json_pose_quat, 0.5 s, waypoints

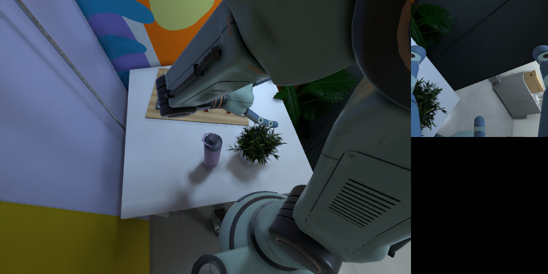R 298 -33 1189, 11 -95 -30, -90 -22 39, 142, tips 0 -82 147, 71 41 147, -71 41 147. Base. Head -12 63. Camera 33 198 1545, 44 -9 -89, -21 -98 0
{"arm": {"position": [0.298, -0.033, 1.189], "rotation": [0.478, 0.698, -0.402, 0.351], "gripper": 0.142, "thumb": [0.000, -0.082, 0.147], "index": [0.071, 0.041, 0.147], "middle": [-0.071, 0.041, 0.147]}, "base": [0.000, 0.000, 0.000], "head": [-0.211, 1.102]}

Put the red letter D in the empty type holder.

{"arm": {"position": [0.296, -0.033, 1.189], "rotation": [0.478, 0.697, -0.402, 0.351]}, "base": [0.071, 0.025, -0.061]}
